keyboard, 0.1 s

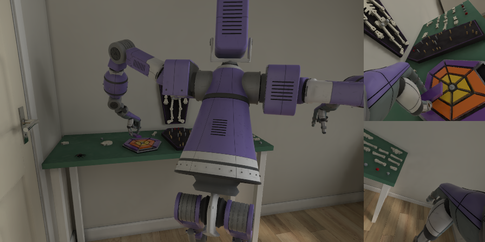R 649 308 1098, 0 100 0, 11 0 99, 72, tips 15 -12 123, 15 106 124, 6 44 74, -10 40 66. L -264 411 1304, 0 100 0, -70 0 -72, 9, tips 15 -30 124, 15 -62 125, 7 -45 63, -10 -42 56. Base. Camera 469, 0 25 97, 100 -1 0

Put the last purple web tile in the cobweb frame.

R> x1 L> d7 s10 e9 x9
